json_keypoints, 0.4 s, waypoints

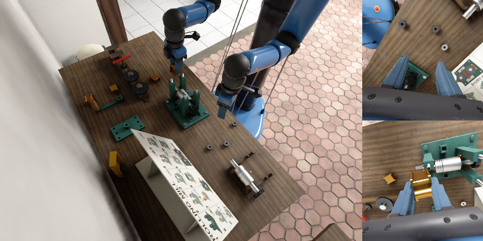R 507 -73 210, -3 -4 -100, 16 99 -5, 34. L 511 213 192, 0 0 -100, 94 33 0, 53. Base. Camera 947 463 880, -34 -40 -85, -74 67 -1
{"right": {"points": [510.7, -68.1, 329.5, 502.2, -99.5, 210.9, 511.0, -46.6, 208.4]}, "left": {"points": [510.6, 213.4, 311.9, 545.3, 225.4, 192.0, 476.9, 201.2, 191.7]}, "base": [0.0, 0.0, 0.000]}

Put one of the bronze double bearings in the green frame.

{"right": {"points": [514.6, -58.1, 313.3, 512.3, -67.9, 193.4, 515.3, -48.1, 193.3]}, "left": {"points": [511.3, 215.1, 311.1, 545.9, 226.9, 191.2, 477.5, 202.6, 191.0]}, "base": [0.3, 0.5, 0.005]}
